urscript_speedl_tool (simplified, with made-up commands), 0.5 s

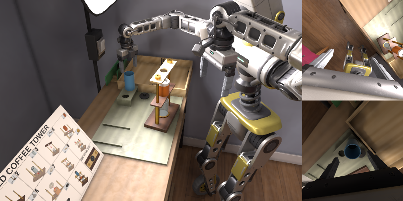R -129 670 1196, 1 100 0, 69 -1 73, 84. L 190 417 645, 0 100 0, -37 0 93, 110. Base. Camera 1664, 0 60 80, 100 1 0

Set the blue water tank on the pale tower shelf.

right: speedl(in_tool([0.005, 0.000, 0.049, 0.00, 0.00, -0.02]), a=5)
right: rq_move(60)
left: speedl(in_tool([0.000, 0.000, 0.000, 0.00, 0.00, 0.00]), a=5)
left: rq_move(0)
set_base([0.000, 0.000, 0.000])
